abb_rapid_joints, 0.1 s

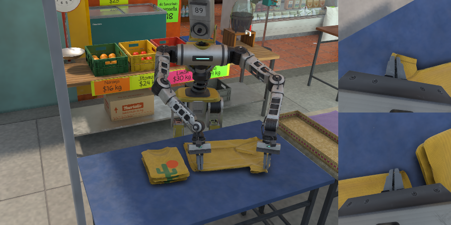R joints 76 6 -115 56 67 -44 -119, 598 -33 33, 44 7 -90, 13 -99 -2, 2. L joints 74 37 -100 57 -96 44 4, 624 290 62, 39 -8 -92, -33 -94 -6, 3. Torso joints 465. Base. Camera 1948 -224 1091, -88 2 -48, 1 100 2
T_ROB_R: MoveAbsJ [76.2,6.1,-114.5,56.4,66.7,-44.0,-118.8], vmax, fine, tool0;
T_ROB_R: g_MoveTo 2.3;
T_ROB_L: MoveAbsJ [74.0,36.8,-99.5,57.0,-96.0,44.3,4.3], vmax, fine, tool0;
T_ROB_L: g_MoveTo 2.8;
Set_torso [464.9];
Set_base [0.0,0.0,0.0];

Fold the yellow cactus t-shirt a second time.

T_ROB_R: MoveAbsJ [75.7,5.5,-113.6,54.1,69.4,-44.5,-122.1], vmax, fine, tool0;
T_ROB_R: g_MoveTo 3.4;
T_ROB_L: MoveAbsJ [73.4,34.6,-98.7,52.6,-94.0,45.1,1.2], vmax, fine, tool0;
T_ROB_L: g_MoveTo 2.1;
Set_base [0.2,0.0,0.0];
